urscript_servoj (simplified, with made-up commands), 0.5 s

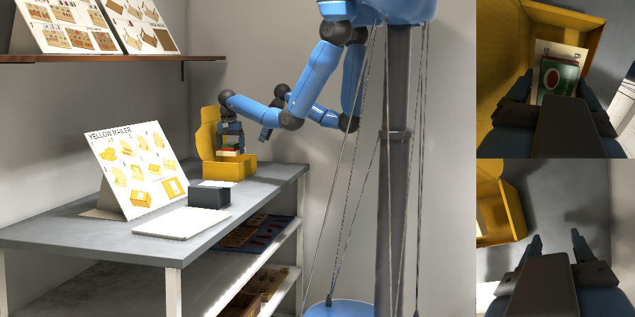R joints 2 -4 123 1 -97 -2, 470 -225 136, 37 0 -93, 0 -100 0, 60. L joints -19 23 85 12 -104 -67, 543 6 112, 0 -21 -98, -100 0 0, 84. Torso joints 782. Base. Camera -305 2364 492, 32 -93 -16, -94 -33 0
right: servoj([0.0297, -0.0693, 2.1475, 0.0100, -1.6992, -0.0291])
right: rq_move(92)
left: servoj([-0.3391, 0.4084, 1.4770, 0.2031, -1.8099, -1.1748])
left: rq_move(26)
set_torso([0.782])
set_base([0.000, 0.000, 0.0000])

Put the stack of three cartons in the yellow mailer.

right: servoj([0.0302, -0.0701, 2.1484, 0.0103, -1.6989, -0.0295])
left: servoj([-0.3342, 0.4035, 1.2488, 0.1973, -1.5809, -1.2260])
left: rq_move(43)
set_base([0.000, 0.000, -0.0002])
